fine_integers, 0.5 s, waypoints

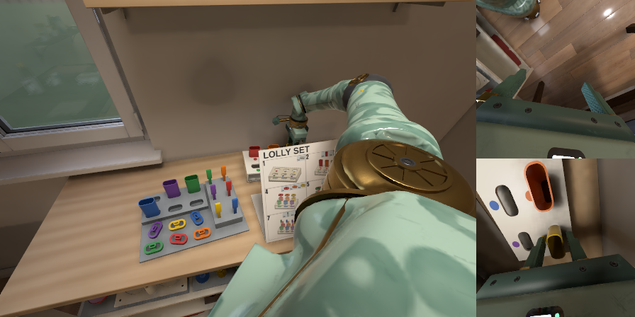R 290 -725 881, 0 0 -100, 67 -74 0, 42. L 323 430 799, 0 0 -100, 0 100 0, 110. Base. Head -54 43. Camera 103 -68 1414, 43 -60 -68, -81 -58 0
28994,-72522,88124,29267,11353,22,4177,32318,43018,79866,10,-31407,-8,11000,0,0,0,-9464,7457

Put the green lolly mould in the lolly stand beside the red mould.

28959,-72592,89796,29269,11349,33,4179,32324,43035,79851,10,-31410,-5,11000,0,-14,5,-9452,7460
